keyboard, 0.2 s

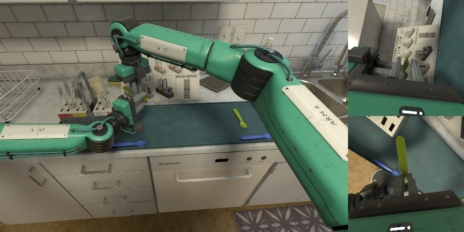R -137 336 508, 0 100 1, 63 0 78, 10. L -113 344 487, 45 0 89, 0 100 0, 24. Base. Head -3 41. Camera 1446, 0 66 75, 100 0 0

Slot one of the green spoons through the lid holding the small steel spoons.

R> x5 L> x20
